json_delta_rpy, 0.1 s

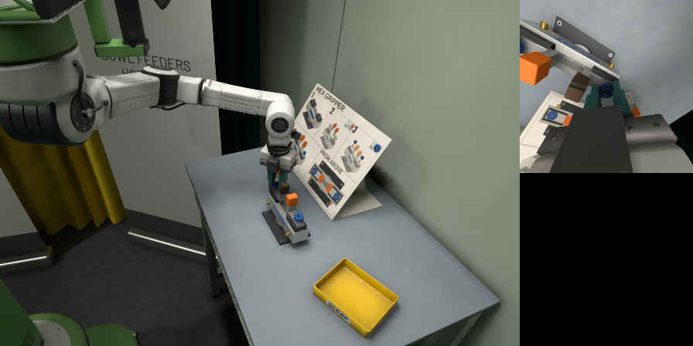R 760 245 106, 0 0 -100, -83 55 0, 25. Base. Camera 613 -541 760, 9 79 -61, 99 -11 1

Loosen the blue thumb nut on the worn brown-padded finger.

{"arm": {"rotation": {"roll": 0.0, "pitch": 0.0, "yaw": 12.8}, "grip": 0.20}}
